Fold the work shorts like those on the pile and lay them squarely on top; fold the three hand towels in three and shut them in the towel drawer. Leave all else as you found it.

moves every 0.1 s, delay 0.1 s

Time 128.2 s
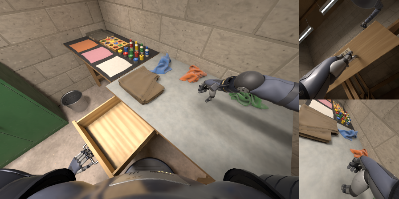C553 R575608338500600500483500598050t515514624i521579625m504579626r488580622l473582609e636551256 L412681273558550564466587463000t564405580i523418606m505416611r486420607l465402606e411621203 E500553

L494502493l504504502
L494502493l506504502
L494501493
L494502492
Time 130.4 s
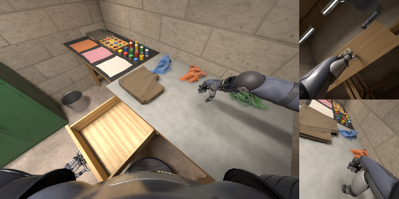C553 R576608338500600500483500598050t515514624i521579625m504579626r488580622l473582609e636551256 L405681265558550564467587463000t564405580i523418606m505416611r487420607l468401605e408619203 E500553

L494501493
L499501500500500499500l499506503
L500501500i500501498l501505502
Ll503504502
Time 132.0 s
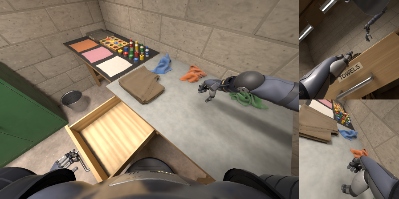C553 R576608338500600500483500598050t515514624i521579625m504579626r488580622l473582609e637551256 L405657266556557560463582456000t564405580i523419605m505416611r487422606l467403606e413608184 E500553

L503463504494500506500e518493484
L503466504494500505500e513494487
L503469504494500505500e511496491
L502475504496500504500e507496494
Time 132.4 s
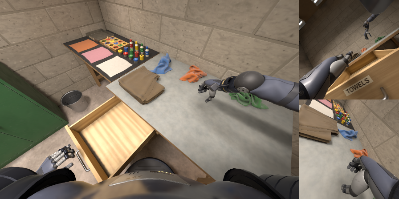C553 R576608338500600500483500598050t515514624i521579625m504579626r488580622l473582609e637551256 L406643267551568554456574449000t564405580i523419605m505416611r487422606l467401605e419605178 E500553

L502482503497500502500
L502491502499500501500
hold
hold
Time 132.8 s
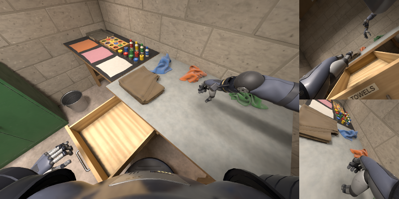C553 R576608338500600500483500598050t515514624i521579625m504579626r488580622l473582609e637551256 L407638268549570552454571447000t564405580i523419605m505416611r487422606l467401605e419603176 E500553

hold
Lt502502502i500500502
Lt512522515i499495511m500497504r500499502
Lt506553533i499484518m500491509r500492508l501499499
Lt477579541i499474513m500485511r501482513l503497498
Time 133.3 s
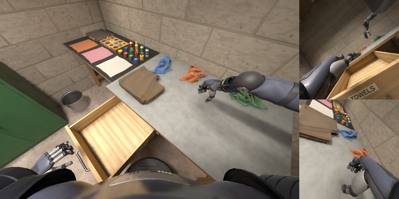C553 R576608338500600500483500598050t515514624i521579625m504579626r488580622l473582609e637551256 L407639268549570552454571447002t575428597i522411618m505411616r487419610l468401605e419603176 E500553

Lt442583527i499484506m499486509r501480512l504495497
Lt452555511i499495501r501484506l503495498
Lt469528498i499501501m500494502r500493502
Lt489510497m500496501r500495500
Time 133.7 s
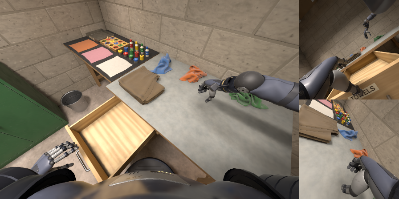C553 R576608338500600500483500598050t515514624i521579625m504579626r488580622l473582609e637551256 L407639268549570552454571447095t523506625i521394624m504397625r488397621l471396602e419603176 E500553

Lt494504498r500497500
Lm500499500
Lt499501500
L500499500t500494502i500502501m500502500r500503500l500503502
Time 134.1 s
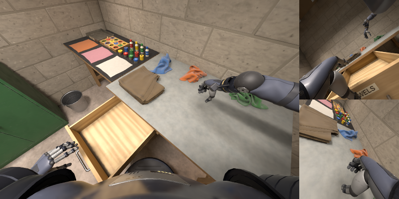C553 R576608338500600500483500598050t515514624i521579625m504579626r488580622l473582609e637551256 L407639268549570552454571447096t515512623i521396625m504394625r488393621l472399604e419603176 E500553

L499494505498499501500t500483502i500511501m500511500r500512500l500510505e501503502
L497486513497498503500i500511500m500512500r500513500l500510504e502507505
L497478523495496505500t500489500i500510500m500511500r500512500l500509503e496504505
L497472530493495506500t500491500i500509500m500512500r500512500l500511501
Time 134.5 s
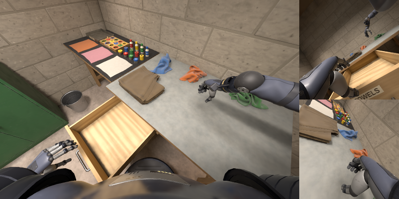C553 R576608338500600500483500598050t515514624i521579625m504579626r488580622l473582609e637551256 L406635272546573551454568444075t515496625i521408626m504405625r488406621l472409608e420605177 E500553

L498469535492494506500t500489500i500511500m500512500r500512500l500507500
L500468539492493507500t500489500i500509500m500512500r500512500l500504500
L505470540492493508500t500501500i500500499m500501500r500504500e471498515
L508473540492493508500t500491498i500504499m500503499r500504500l500503500e468499521
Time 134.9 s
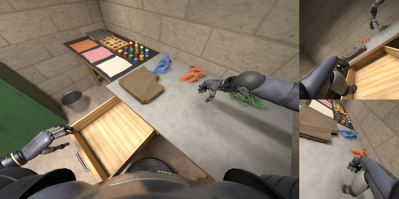C553 R576608338500600500483500598050t515514624i521579625m504579626r488580622l473582609e637551256 L405620289532584544453554430051t515485625i521419626m504419626r488421621l472418609e407602182 E500553

L511476541491495507500t500498500i500505500m500505500e457491527
L514478541490497507500t500489499i500507500m500505500e447481535
L516481542489497507500t500501500i500501500m500501500l500501500
L518482542489497507500i501500500m500501500e441465552
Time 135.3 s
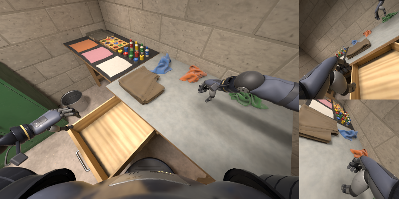C553 R576608338500600500483500598050t515514624i521579625m504579626r488580622l473582609e637551256 L410612304522592533452540422040t515479624i521424625m504423625r488423621l472421609e392598191 E500553

L521484543490498506500i500499500e444456562
L524485544490498506500
L524488541490498506500
L522491536492498505500
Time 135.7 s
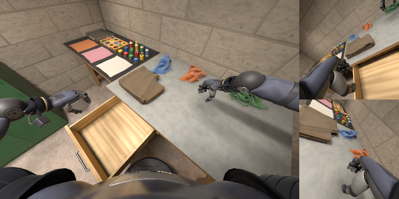C553 R576608338500600500483500598050t515514624i521579625m504579626r488580622l473582609e637551256 L419606321512597519452522415044t515482624i521423625m504424625r488423621l472421609e369580218 E500553

L520494531493498505500
L517496526494498504500
L514497521495498503500
L509499512497499502500
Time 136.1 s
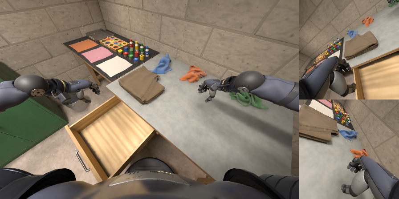C553 R576608338500600500483500599050t515514624i521579625m504579626r488580622l473582609e637551256 L427603333505599509453510413044t515482624i521423625m504424625r488423621l472421609e362548245 E500553

L503500505
hold
hold
hold
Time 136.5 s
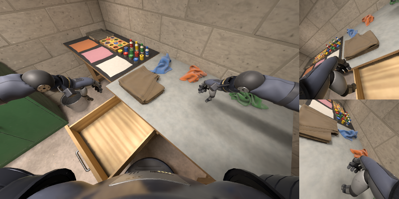C553 R576608338500600500483500598050t515514624i521579625m504579626r488580622l473582609e637551256 L428603336504600507453508412044t515482624i521423625m504424625r488423621l472421609e364538252 E500553

hold
B500500497
B501500488
B503500475
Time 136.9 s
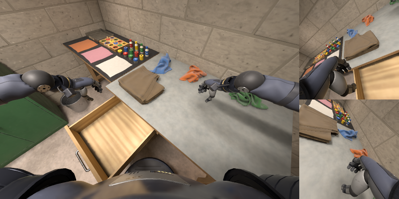C553 R576608338500600500483500598050t515514624i521579625m504579626r488580622l473582609e636551257 L428603336504600507453508412044t515482624i521423625m504424625r488423621l472421609e364538251 E500553

R501500500 B504500462
R502501500 L502500501 B505500452
L502499501 B506500442
R501500499 B506500434
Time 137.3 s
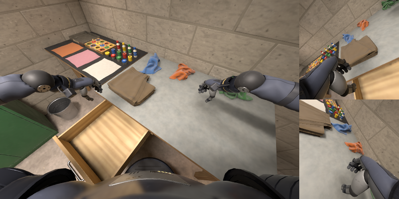C553 R576608338500600500483500599050t515514624i521579625m504579626r488580622l473582609e637551256 L428603336504600507453508412044t515482624i521423625m504424625r488423621l472421609e364538252 E500553

L501500500 B506499428
B507499424
R501500500 B507499424
R501500500 B507499427
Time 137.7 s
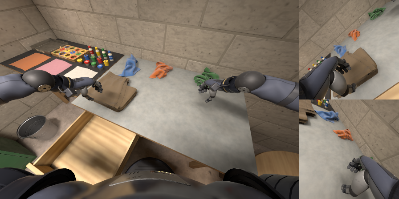C553 R576608337500600500483500598050t515514624i521579625m504579626r488580622l473582609e636551259 L429603336504600507453508412044t515482624i521423625m504424625r488423621l472421609e363538248 E500553

B506499430
B506499435
B505499444
B504499454
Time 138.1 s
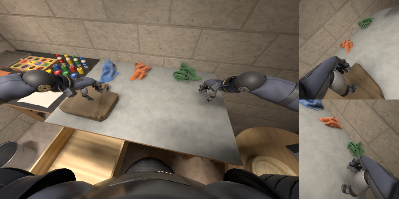C553 R576608337500600500483500598050t515514624i521579625m504579626r488580622l473582609e636551258 L429603336504600507453508412044t515482624i521423625m504424625r488423621l472421609e363538249 E500553

R499500500 L499500500 B502499466
R498499500 B501500478
R498499500 L498500499
L498500499
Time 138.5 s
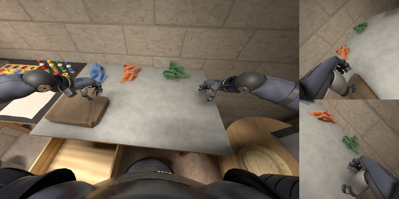C553 R576608338500600500483500598050t515514624i521579625m504579626r488580622l473582609e636551256 L428603336504600507453508412044t515482624i521423625m504424625r488423621l472421609e364538252 E500553

R499500501
hold
hold
hold
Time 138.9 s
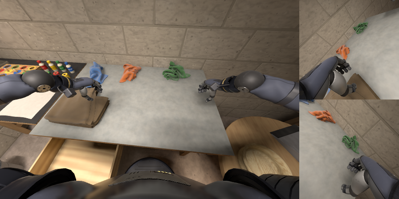C553 R576608338500600500483500598050t515514624i521579625m504579626r488580622l473582609e637551256 L428603336504600507453508412044t515482624i521423625m504424625r488423621l472421609e364538252 E500553

hold
hold
hold
Le498507498
Le497513497
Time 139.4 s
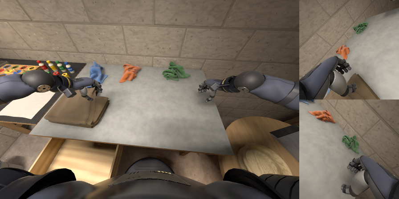C553 R576608338500600500483500598050t515514624i521579625m504579626r488580622l473582609e637551256 L428603336504600507453508412044t515482624i521423625m504424625r488423621l472421609e364540251 E500553

Le497514497
Le498511498
Le498510498
hold
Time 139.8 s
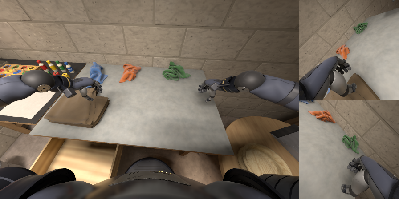C553 R576608338500600500483500598050t515514624i521579625m504579626r488580622l473582609e637551256 L428603336504600507453508412044t515482624i521423625m504424625r488423621l472421609e363545251 E500553

Le499509500
hold
hold
hold
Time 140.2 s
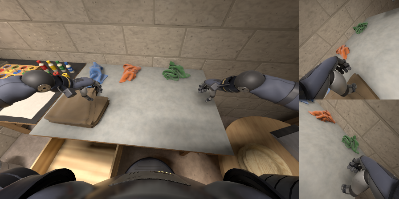C553 R576608338500600500483500598050t515514624i521579625m504579626r488580622l473582609e637551256 L428603336504600507453508412044t515482624i521423625m504424625r488423621l472421609e363547251 E500553

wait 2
L498499500
L494499501500499500500
L491498502501497501500
L487498503501496501500
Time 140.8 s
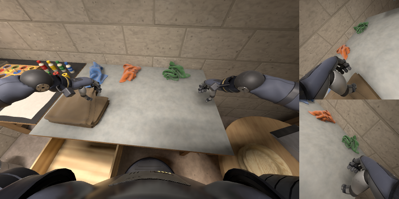C553 R576608338500600500483500598050t515514624i521579625m504579626r488580622l473582609e637551256 L426603336504600507454508412044t515482624i521423625m504424625r488423621l472421609e363547250 E500553

L484497503501496501500
L481496504501496501500
L478496504501495501500
L475496504502494501500
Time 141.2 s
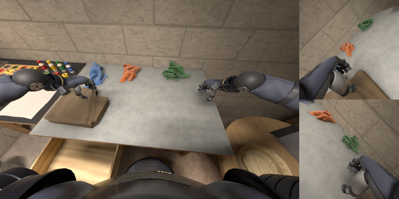C553 R576608338500600500483500598050t515514624i521579625m504579626r488580622l473582609e637551256 L419601338502600509459509409044t515482624i521423625m504424625r488423621l472421609e362549247 E500553

L474496503502493501500
L473497503501492501500
L472497503501492500500
L473498502501493499500
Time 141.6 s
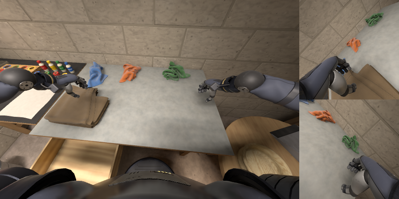C553 R576608338500600500483500598050t515514624i521579625m504579626r488580622l473582609e637551256 L408600339500599511469511405044t515482624i521423625m504424625r488423621l472421609e362552241 E500553

L475500502501493499500
L477502503501493498500
L480503504501494497500
L484505504501495496500
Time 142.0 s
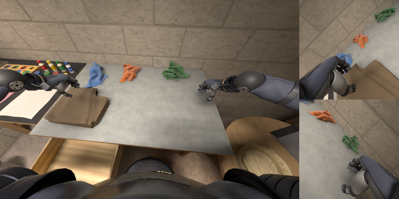C553 R576608338500600500483500598050t515514624i521579625m504579626r488580622l473582609e637551256 L397600341501599513480513403044t515482624i521423625m504424625r488423621l472421609e361556237 E500553

L488506506500496496500e506551501
L493507508500497495500e509561506
L502508514500499493500e512565516
L513511521500501492500e514561525
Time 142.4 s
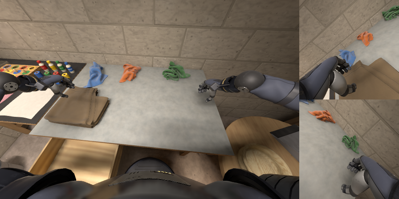C553 R576608338500600500483500598050t515514624i521579625m504579626r488580622l473582609e637551256 L390602341506599514487514402044t515482624i521423625m504424625r488423621l472421609e363567235 E500553

L521511527500504492500e515552532
L526507528501505493500e515540534
L526502525501505495500e513526530
L525499521501506496500e512518528
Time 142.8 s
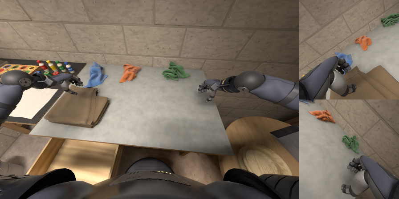C553 R576608338500600500483500598050t515514624i521579625m504579626r488580622l473582609e637551256 L399606350515598513484515402044t515482624i521423625m504424625r488423621l472421609e367582244 E500553

L528496521501507497500e512514530
L531494523501507498500e512510531
L533492523501508499500e513507533
L534489522502509500500e514504533
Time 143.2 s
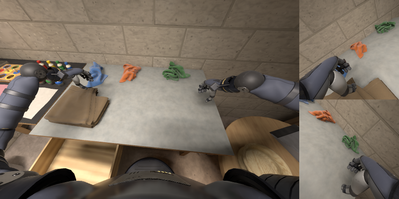C553 R576608338500600500483500598050t515514624i521579625m504579626r488580622l473582609e637551256 L411604360520597512475517405044t515482624i521423625m504424625r488423621l472421609e373588258 E500553

L534486520502509501500e514500533
L533484518502509502500e514496532
L532483517502508503500e513494530
L531483516502508503500e513492528
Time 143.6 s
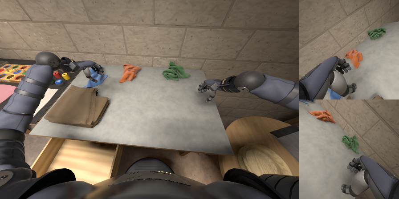C553 R576608338500600500483500598050t515514624i521579625m504579626r488580622l473582609e637551256 L426598368520597511462518409044t515482624i521423625m504424625r488423621l472421609e379588272 E500553

L529483513502508503500e512490526
L526483511502507504500e511489523
L523484509503506504500e510489520
L520485508503506504500e509489517
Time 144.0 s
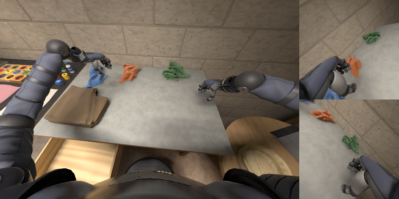C553 R576608338500600500483500598050t515514624i521579625m504579626r488580622l473582609e637551256 L437591374515598512451518415044t515482624i521423625m504424625r488423621l472421609e384584283 E500553

L517487506502505503500e508490515
L515488505501504503500e507491513
L511490504501503502500e505491510
L508493503501502502500
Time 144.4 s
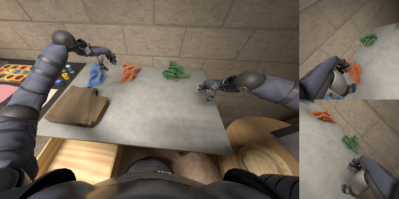C553 R576608338500600500483500598050t515514624i521579625m504579626r488580622l473582609e637551256 L444585376511598513444517419044t515482624i521423625m504424625r488423621l472421609e388579290 E500553

L504496501
hold
L500500500
hold
hold
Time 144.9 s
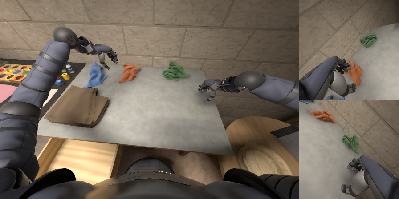C553 R576608338500600500483500598050t515514624i521579625m504579626r488580622l473582609e637551256 L446584377510599514443517420044t515482624i521423625m504424625r488423621l472421609e389577292 E500553

L499507506500500501500
L497515514499501502500
L495524522497501502500
L495530527496501502500
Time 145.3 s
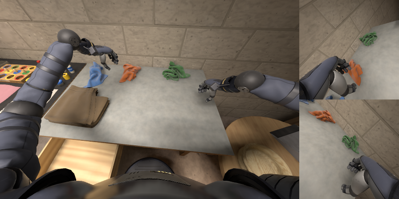C553 R576608338500600500483500598050t515514624i521579625m504579626r488580622l473582609e637551256 L445590382508599512442514420044t515482624i521423625m504424625r488423621l472421609e392578295 E500553

L496536529496501503500
L496539529496502504500
L498541528496502504500
L500542527497501504500
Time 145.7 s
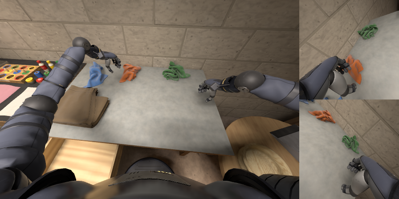C553 R576608338500600500483500598050t515514624i521579625m504579626r488580622l473582609e637551256 L443604393505600505439507421044t515482624i521423625m504424625r488423621l472421609e399580300 E500553

L501542524498501503500
L501538521498501502500
L501531516499501502500
L501523511
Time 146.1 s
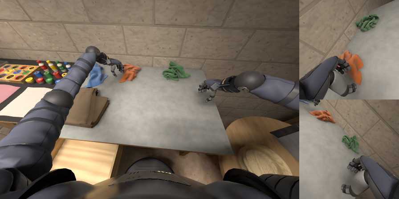C553 R576608338500600500483500599050t515514624i521579625m504579626r488580622l473582609e637551256 L443623403501600500438501422044t515482624i521423625m504424625r488423621l472421609e414580308 E500553

L500512505500500501500
hold
hold
L500500500
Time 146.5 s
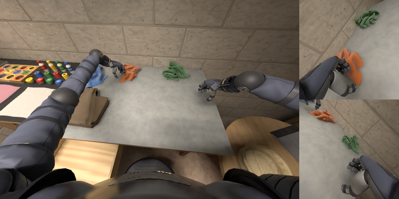C553 R576608338500600500483500598050t515514624i521579625m504579626r488580622l473582609e637551256 L443626404500600500438500422044t515482624i521423625m504424625r488423621l472421609e416580309 E500553

hold
L500501501
L502504504
L504508506
L505511506
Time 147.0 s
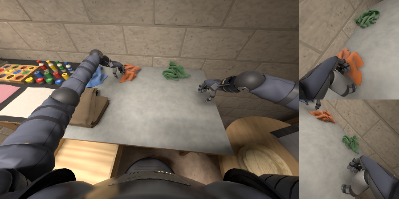C553 R576608338500600500483500598050t515514624i521579625m504579626r488580622l473582609e637551256 L444627405500600500438500422044t515482624i521423625m504424625r488423621l472421609e418579310 E500553

L503512505
L502512503
L501513501
L501513501
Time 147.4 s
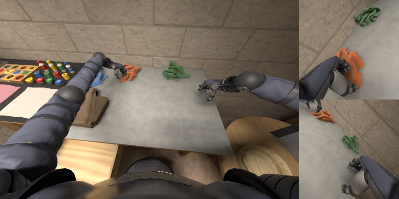C553 R576608338500600500483500598050t515514624i521579625m504579626r488580622l473582609e637551256 L445632407500600500438500422044t515482624i521423625m504424625r488423621l472421609e424579312 E500553

L501513501
L501508500
hold
hold
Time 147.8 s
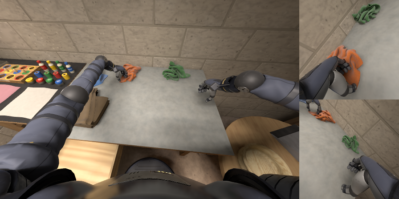C553 R576608338500600500483500598050t515514624i521579625m504579626r488580622l473582609e636551256 L446637407500600500438500422044t515482624i521423625m504424625r488423621l472421609e425579312 E500553

hold
hold
hold
hold
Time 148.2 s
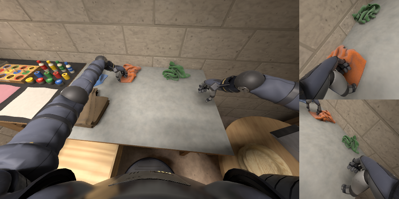C553 R576608338500600500483500598050t515514624i521579625m504579626r488580622l473582609e637551256 L445637407500600500438500422044t515482624i521423625m504424625r488423621l472421609e425579312 E500553

L499501500
L499502500
hold
L501501500
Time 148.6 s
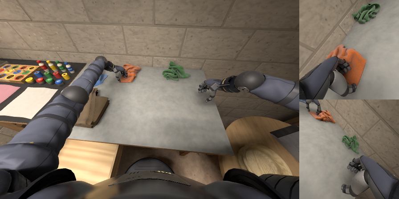C553 R576608338500600500483500598050t515514624i521579625m504579626r488580622l473582609e637551256 L445637407500600500438500422044t515482624i521423625m504424625r488423621l472421609e426579312 E500553

L501502500
L500502500
hold
hold
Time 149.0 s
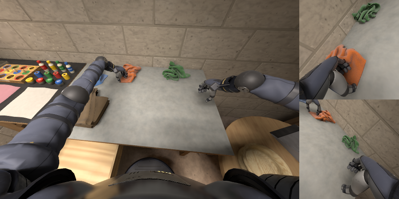C553 R576608338500600500483500598050t515514624i521579625m504579626r488580622l473582609e637551256 L445638408500600500438500422044t515482624i521423625m504424625r488423621l472421609e426579312 E500553

Li500501500
L500502500
hold
L500502500
L500503500
hold
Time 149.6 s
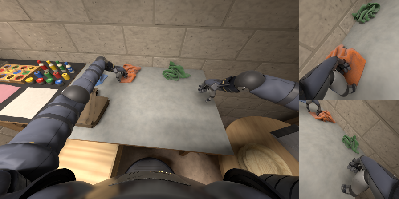C553 R576608338500600500483500598050t515514624i521579625m504579626r488580622l473582609e636551256 L445638408500600501438500422044t515482624i521424625m504424625r488423621l472421609e427579312 E500553

Lm500499500
Lt500501501
L500503499
Li501500501
hold
L499504500t500494500i500505501m500504501r500505500l500505500
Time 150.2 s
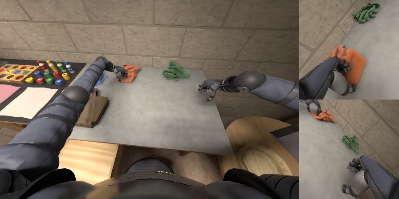C553 R576608338500600500483500598050t515514624i521579625m504579626r488580622l473582609e637551256 L445638408500600501438500422044t515483625i521424626m504424625r488423621l472421609e426579312 E500553

Li500507500
Lt500494499i500508499m500505500r500505500l500505500
L499504499t500494499i500509499m500506499r500505500l500505500
Lt500495500i500507500m500506500r500505500l500505500
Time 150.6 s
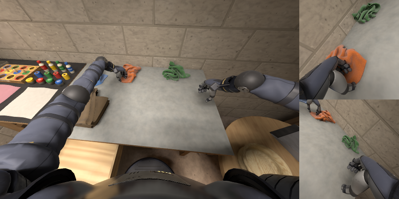C553 R576608338500600500483500598050t515514624i521579625m504579626r488580622l473582609e636551256 L446638408500600501438501422031t515476624i521432626m504429625r488429621l472428609e427579313 E500553

L499504499i500506500m500505500r500505500l500505500
Lt500496500i500506500m500505500r500505500l500505500
Lt500495500i500507500m500505500r500505500l500505500
Lt500494500i500507500m500505500r500505500l501505500
